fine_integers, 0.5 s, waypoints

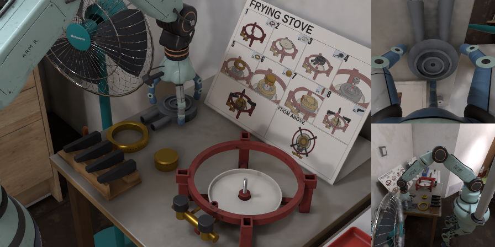R 511 238 22, -1 1 -100, 28 96 1, 114, tips 0 -65 147, 56 32 147, -56 33 147. Base. Camera 4 -892 909, 34 72 -61, 90 -43 -1
51109,23772,2216,-4388,-31037,-136,11442,0,-6515,14696,5647,3248,14660,-5650,3280,14659,0,0,0

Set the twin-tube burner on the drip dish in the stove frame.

51063,23728,1788,-4396,-31047,-150,9000,0,-5115,14696,4554,2623,14658,-4606,2654,14658,-1,-1,0
